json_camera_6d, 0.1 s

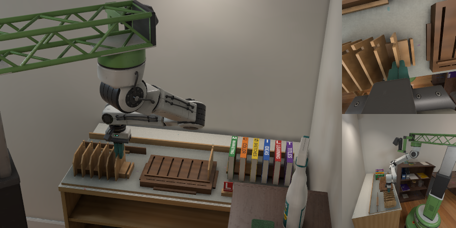R -214 169 2107, 0 88 48, 98 9 -17, 5. Base. Camera 1260, 0 -88 -48
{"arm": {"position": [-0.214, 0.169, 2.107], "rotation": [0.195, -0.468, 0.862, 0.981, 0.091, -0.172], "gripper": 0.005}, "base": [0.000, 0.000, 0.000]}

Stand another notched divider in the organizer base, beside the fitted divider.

{"arm": {"position": [-0.214, 0.155, 2.100], "rotation": [0.195, -0.469, 0.862, 0.981, 0.091, -0.172], "gripper": 0.000}, "base": [0.000, 0.000, 0.000]}
